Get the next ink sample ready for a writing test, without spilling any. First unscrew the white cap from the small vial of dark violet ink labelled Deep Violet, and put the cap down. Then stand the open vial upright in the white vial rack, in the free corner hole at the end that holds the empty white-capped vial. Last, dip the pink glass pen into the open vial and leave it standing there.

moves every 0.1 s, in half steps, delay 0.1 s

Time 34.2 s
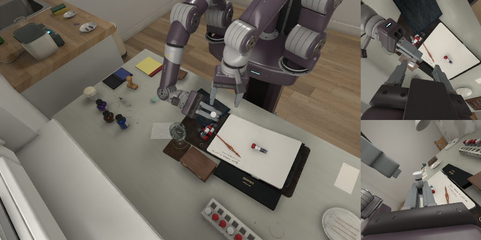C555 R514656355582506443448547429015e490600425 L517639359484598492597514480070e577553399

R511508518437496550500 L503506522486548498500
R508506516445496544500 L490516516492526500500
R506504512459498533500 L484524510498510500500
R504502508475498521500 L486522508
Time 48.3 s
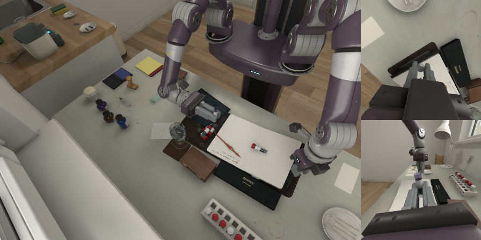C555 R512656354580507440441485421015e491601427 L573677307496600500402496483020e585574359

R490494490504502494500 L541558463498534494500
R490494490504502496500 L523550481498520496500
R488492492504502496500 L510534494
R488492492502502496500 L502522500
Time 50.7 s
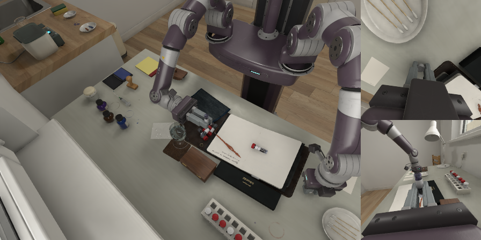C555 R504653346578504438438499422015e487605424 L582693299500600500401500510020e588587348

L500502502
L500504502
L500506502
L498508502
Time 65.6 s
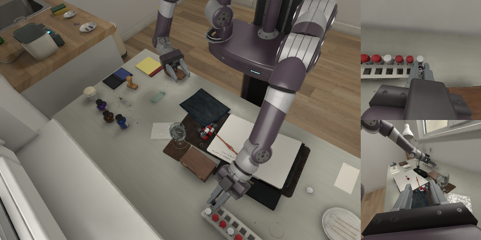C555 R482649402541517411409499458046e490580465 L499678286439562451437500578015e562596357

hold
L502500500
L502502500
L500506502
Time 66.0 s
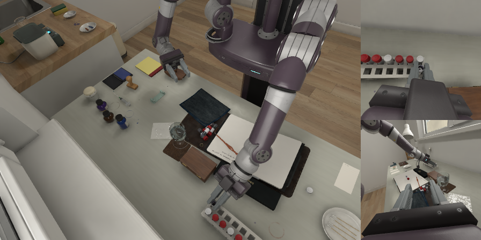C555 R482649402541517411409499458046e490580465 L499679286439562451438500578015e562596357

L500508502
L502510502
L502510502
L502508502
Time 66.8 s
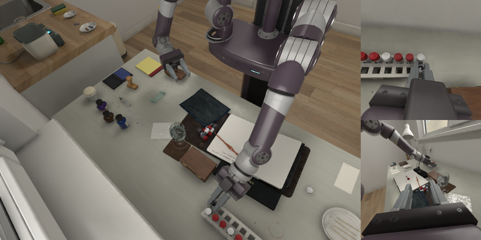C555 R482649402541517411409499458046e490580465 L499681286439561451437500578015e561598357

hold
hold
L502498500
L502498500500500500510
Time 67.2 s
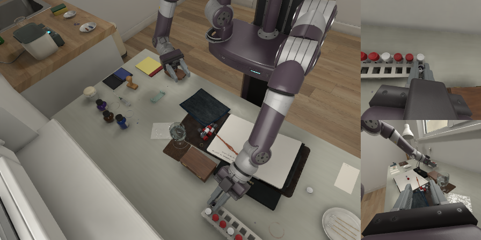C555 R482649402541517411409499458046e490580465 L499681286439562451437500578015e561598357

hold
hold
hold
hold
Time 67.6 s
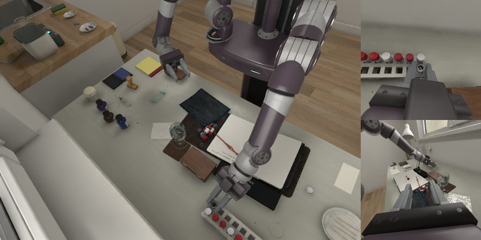C555 R482649402541517411409499458046e490580465 L499681286439562451437500578025e561598357

hold
hold
L502496502
L504492504
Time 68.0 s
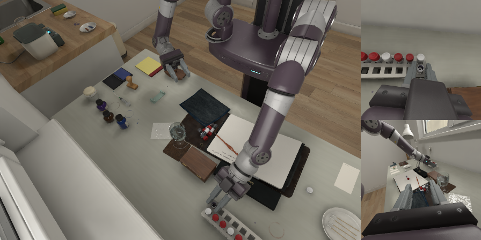C555 R482649402541517411409499458046e490580465 L499681286439562451437500578025e561598357

L508484508
L512474512
L521466519500502498500
L527458527500504496500
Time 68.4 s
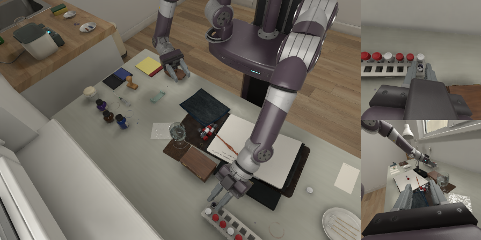C555 R482649402541517411409499458046e490580465 L500678287439562451437500578025e563595358

L525460539500514484500
L518470553497528470500
L512484564495542458500
L508492570494548450500
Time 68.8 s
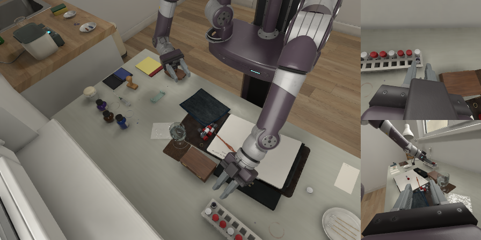C555 R482649402541517411409499458046e490580465 L505671295441568456447508584025e565584362

L506496568494548450500
L506496560495544456500
L506498556497542458500
L510502562497544456500
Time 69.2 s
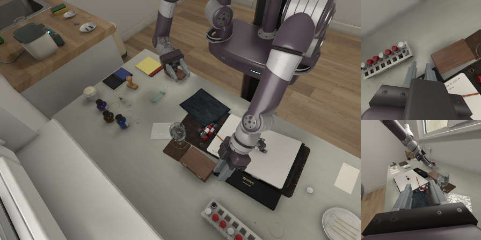C555 R482649402541517411409499458046e490580465 L506670309455584470483525595025e561572365

L514508570495546452500
L520516575494548448500
L524524579494550446500
L526528579494552444500
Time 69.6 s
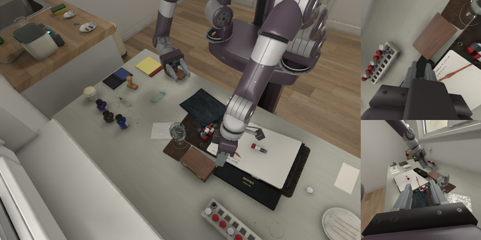C555 R482649402541517411409499458046e490580465 L510672323478595478523527593025e556568371

L528528579494552444500
L530528577492550446500
L528528575492550448500
L524526559495540458500
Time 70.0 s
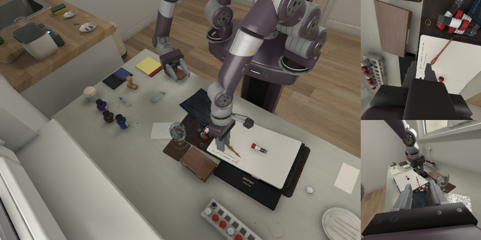C555 R482649402541517411409499458046e490580465 L515678339508597475564514576025e548570379

L515524540497526472500
L511518520500512486500
L506510508500504494500
L502504502
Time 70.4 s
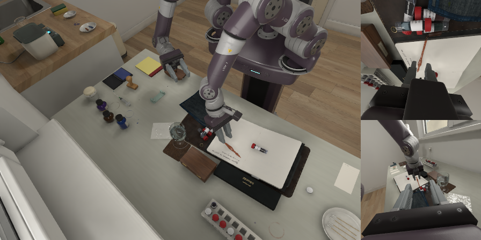C555 R482649402541517411409499458046e490580465 L519683348523592469580500560025e541574384

L500502502
hold
L502498500
hold
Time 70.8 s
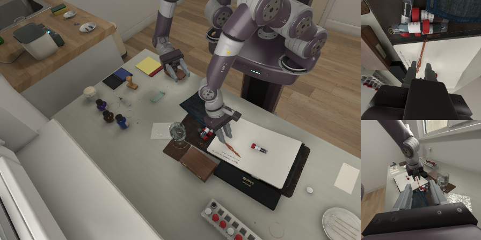C555 R482649402541517411409499458046e490580465 L519684348524592469580500560025e540574384

hold
hold
hold
hold
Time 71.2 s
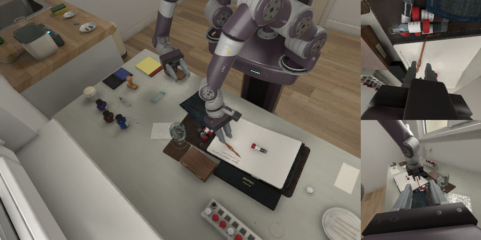C555 R482649402541517411409499458046e490580465 L519684348524592469580500560025e540574384

L504500498
hold
hold
hold
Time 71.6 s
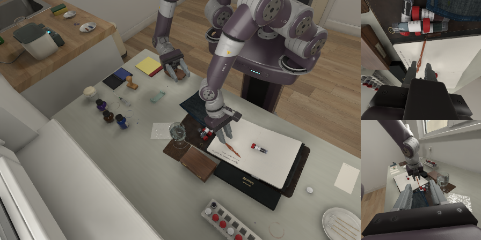C555 R482649402541517411409499458046e490580465 L519684348524592469580500560025e540574383

L502500500500500500493
L502502500
L504504498500500500495
L504506496
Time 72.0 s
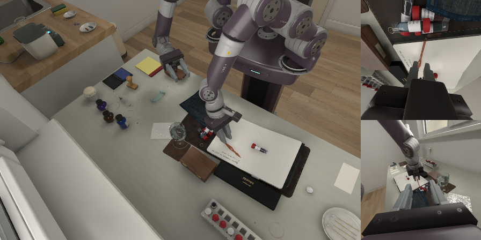C555 R482649402541517411409499458046e490580465 L519684348524592469580500560018e540575383

L504508496
L504508496
L504508496
L502510496
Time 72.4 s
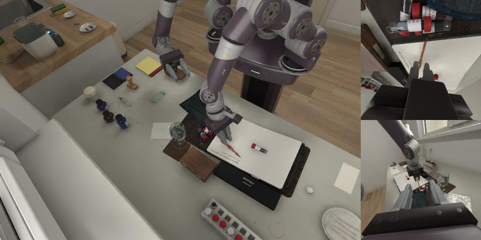C555 R482649402541517411409499458046e490580465 L519686347524592469580500560016e540576382

L502510498
L502508500
L502508500
L502510500
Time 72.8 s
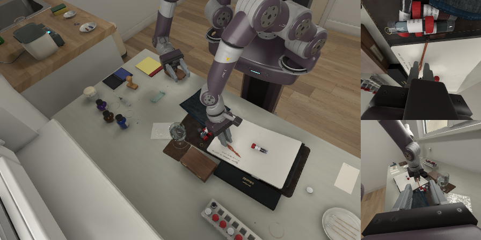C555 R482649402541517411409499458046e490580465 L520688346524592469580500560016e539577381

L504510500
L502510502
L502508502
L502498500
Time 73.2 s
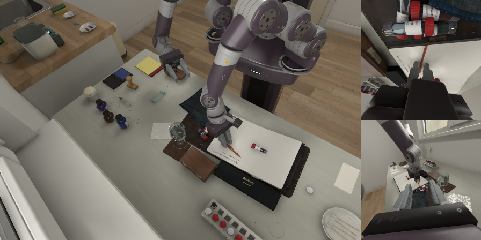C555 R482649402541517411409499458046e490580465 L520690346524592469580500560015e538579381

hold
hold
hold
hold
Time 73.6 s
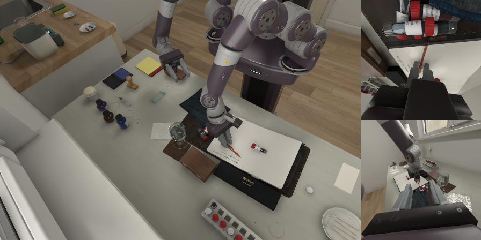C555 R482649402541517411409499458046e490580465 L520690346524592469580500560016e538579381

hold
L500498502500500500493
hold
L502496500500502502497
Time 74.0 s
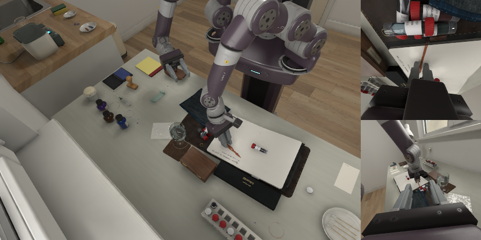C555 R482649402541517411409499458046e490580465 L520690346524592469580500560008e538579381

hold
L502498500500500500500
hold
L502500502500500500497
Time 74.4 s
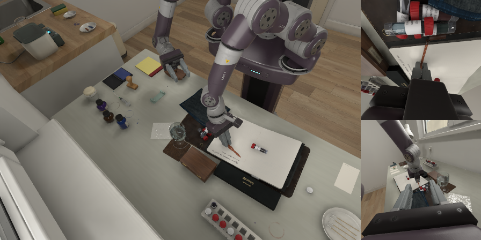C555 R482649402541517411409499458046e490580465 L520690346523592469580500559007e538578381

hold
hold
L502490500
L502480500500500502500
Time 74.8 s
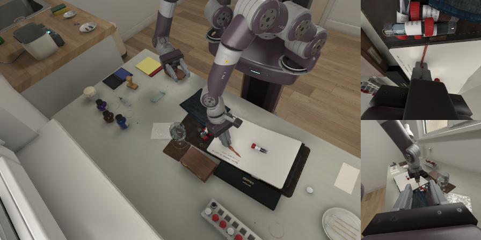C555 R482649402541517411409499458046e490580465 L520690346523592469580500560006e538578381

L498466492502494508500
L493454482503486518500
L487448464505476534500
L483444453507466548500
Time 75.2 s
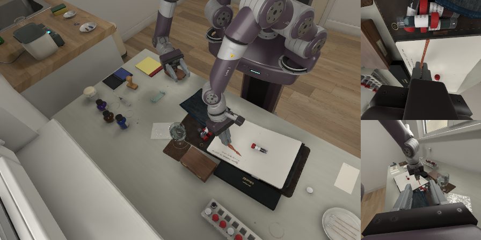C555 R482649402541517411409499458046e490580465 L519684344519594471577504563006e543574381

L480442445510462554500
L478442443508460556500
L476440441508460556500
L478440441508460556500
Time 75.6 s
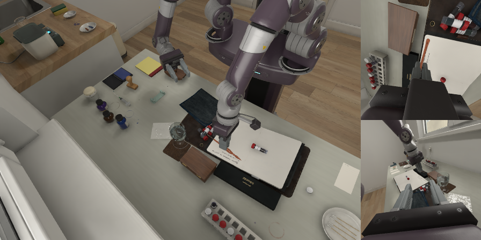C555 R482649402541517411409499458046e490580465 L514672333489597478553524582006e555566377

L482446441508460556500
L486454440508462554500
L490466442508462552500
L492478444508464552500
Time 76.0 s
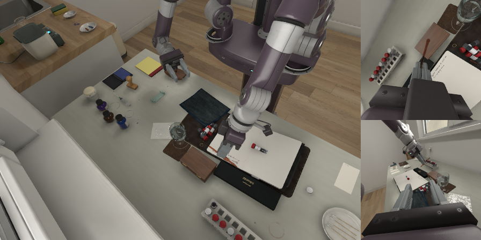C555 R482649402541517411409499458046e490580465 L510661321458588476515532593006e565563373

L494484442508464552500
L494486440508462556500
L494486438508460558500
L496484436508460558500
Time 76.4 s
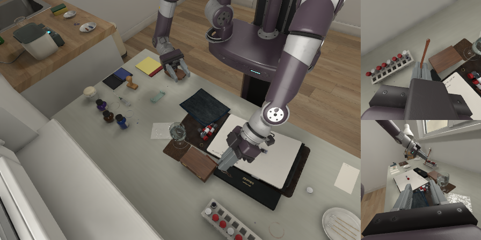C555 R482649402541517411409499458046e490580465 L508657308435568466478525594006e570567368

L494486438506462554500
L490490444505466548500
L483498455503476534500
L475508467501488518500
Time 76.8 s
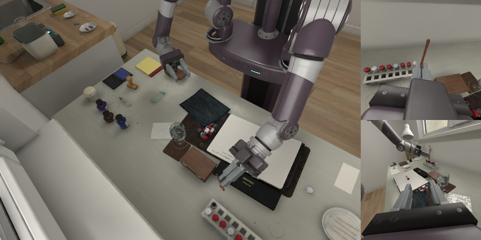C555 R482649402541517411409499458046e490580465 L507654294425544450447505584006e570576362

L471512479500496508500
L474512487
L482508493
L490504498
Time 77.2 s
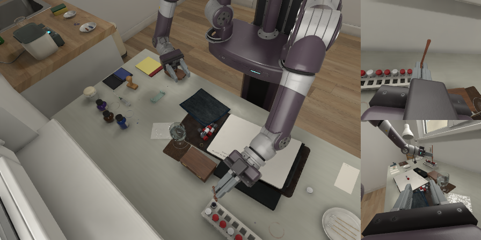C555 R482649402541517411409499458046e490580465 L502656288425538446442500581006e567582358

L496502502
L498500502
hold
hold
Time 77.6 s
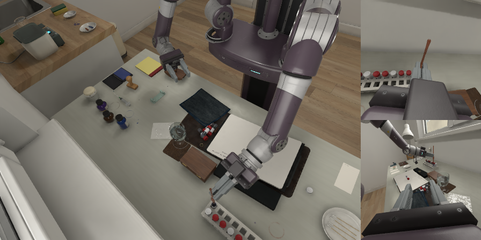C555 R482649402541517411409499458046e490580465 L500657287425538446442500581006e566583358

hold
hold
hold
L500498504
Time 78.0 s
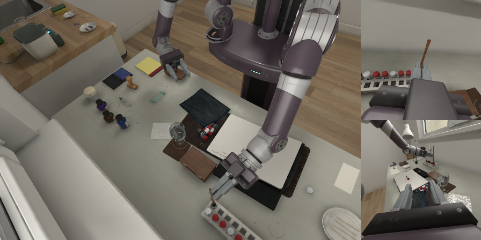C555 R482649402541517411409499458046e490580465 L500657287425538446442500581006e566583358

hold
hold
hold
hold
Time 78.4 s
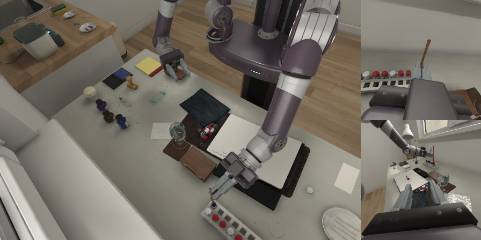C555 R482649402541517411409499458046e490580465 L500657288425538446442500581006e566583358

L504500502498500504500
L506502502498500508500
L506504504498498510500
L506504504498498508500
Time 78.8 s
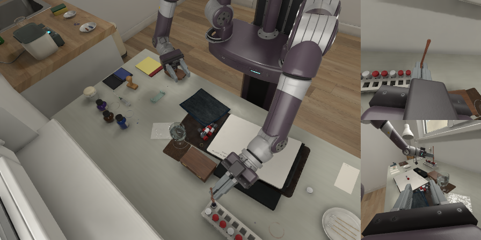C555 R482649402541517411409499458046e490580465 L500658288424535446442499581006e566584357

L504506504
L502508502500500502500
L500508502500500502500
L502510502
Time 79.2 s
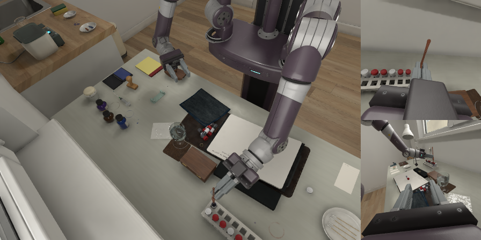C555 R482649402541517411409499458046e490580465 L501659288423532445441497581006e566586356

L502510502
L502508502
L500508502
L500510502
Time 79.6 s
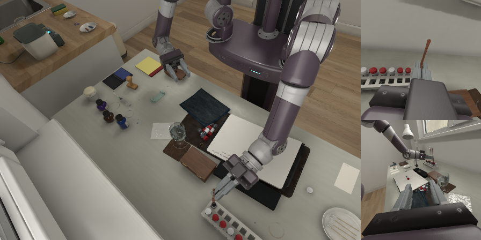C555 R482649402541517411409499458046e490580465 L501662288423532445441497581006e566588355

L502510500
L502510502
L502508502
L500508502
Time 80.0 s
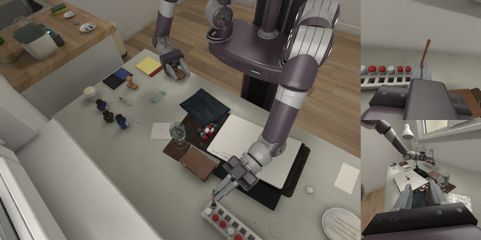C555 R482649402541517411409499458046e490580465 L501664288423532445441497581006e565590355

L500508502
L500510502
L502510502
L502508500
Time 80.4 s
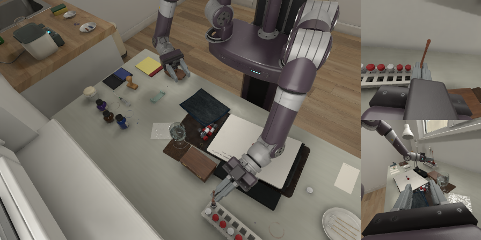C555 R482649402541517411409499458046e490580465 L501667288423532445441497581006e565592354

L502508500
L500508502
L502510502
L502510502
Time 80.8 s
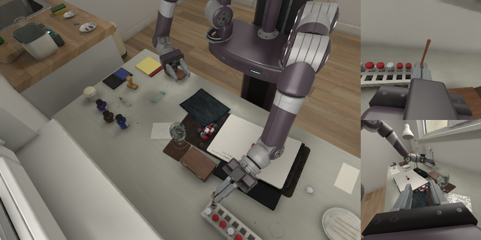C555 R482649402541517411409499458046e490580465 L501669288423532445441497581006e564593353

L502510502
L500508502
L500508502
L500508502
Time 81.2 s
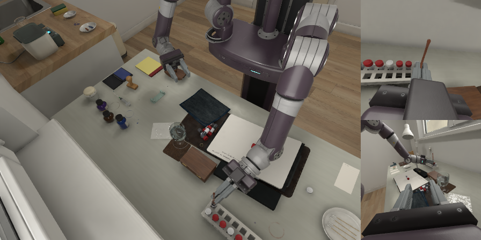C555 R482649402541517411409499458046e490580465 L501671288423532445441497581006e564595352

L502508502
L502498502
hold
hold
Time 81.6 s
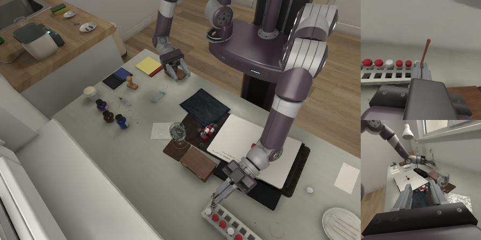C555 R482649402541517411409499458046e490580465 L501672288423531445441497581006e564596352

hold
hold
hold
L500498502500500500534
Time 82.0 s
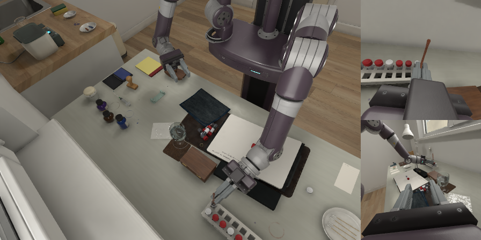C555 R482649402541517411409499458046e490580465 L501672288423532445441497581006e564596352

hold
hold
hold
hold
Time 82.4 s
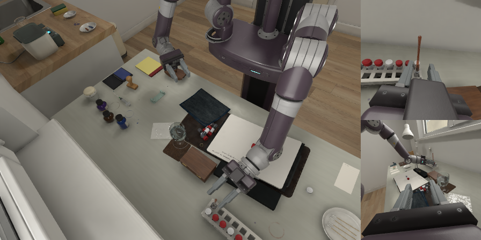C555 R482649402541517411409499458046e490580465 L501672288423532445441497581040e564596352

L502498502
L504498504
L510496508
L520494515
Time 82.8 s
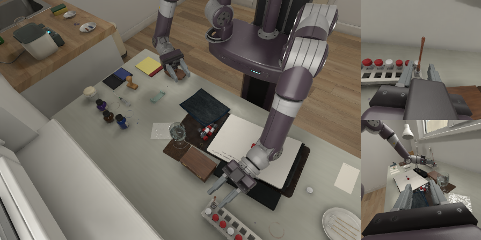C555 R482649402541517411409499458046e490580465 L501672288423532445441497581040e564596352

L537488527
L553480536
L565468546
L568462550
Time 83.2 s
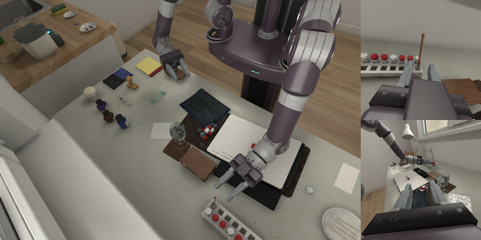C555 R482649402541517411409499458046e490580465 L508670293423532445441497581040e568591355

L553466540
L533476527
L516488512
hold
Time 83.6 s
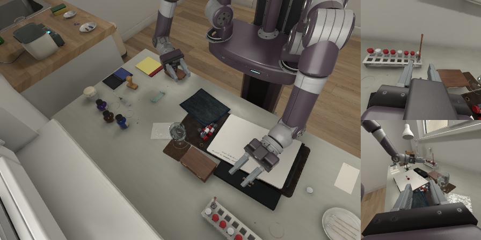C555 R482649402541517411409499458046e490580465 L520663301423532444441497580040e576583361

hold
L502498502
hold
hold
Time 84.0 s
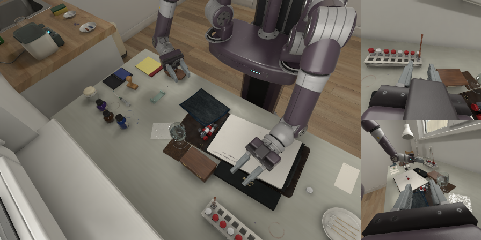C555 R482649402541517411409499458046e490580465 L520663302423532445441497581040e576583361

hold
hold
hold
hold
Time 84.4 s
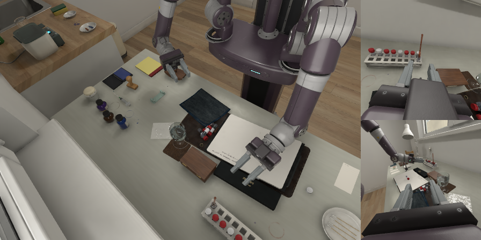C555 R482649402541517411409499458046e490580465 L520663302423532445441497581040e576583362

hold
hold
hold
hold
